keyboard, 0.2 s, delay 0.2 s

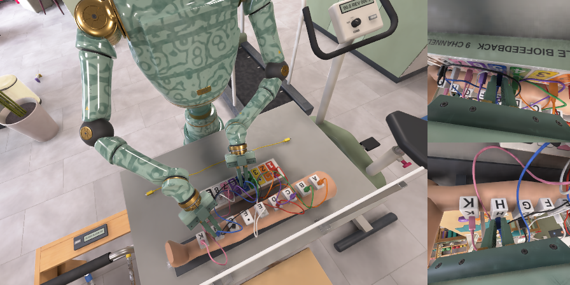R -54 691 110, 51 68 -53, 72 0 69, 11. L 55 756 293, 12 62 -78, 99 0 16, 11. Base. Camera 825, -7 84 54, 100 9 0

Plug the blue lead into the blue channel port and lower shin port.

R> a1 r7 x11 L> a1 r6 w1 x11
